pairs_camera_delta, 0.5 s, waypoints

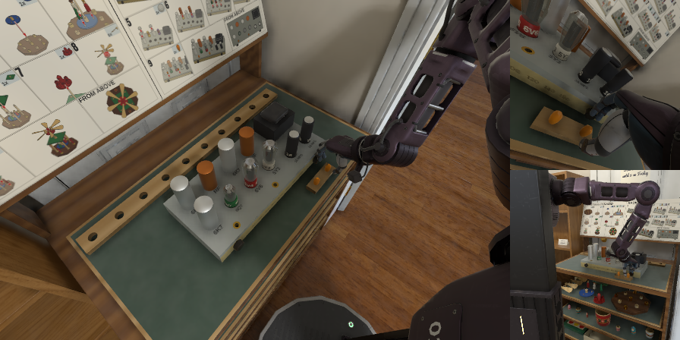R 196 -17 691, -5 50 87, -57 -73 38, 39, tips 13 13 104, 20 65 105, 5 66 105, -8 34 55, -18 33 50. Base. Camera 614, -1 -56 -83

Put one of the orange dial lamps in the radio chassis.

position x=+1 y=+4 z=+4 rotation rx=+0.0 ry=+0.1 rz=+0.0 grip=-9 thumb thumb_x=+0 thumb_y=+5 thumb_z=+0 index index_x=+0 index_y=-5 index_z=+0 middle middle_x=+0 middle_y=-5 middle_z=+0 ring ring_x=+0 ring_y=+0 ring_z=-1 little little_x=+0 little_y=+0 little_z=+0 | base forward=+0 left=+0 turn_left=+0.0
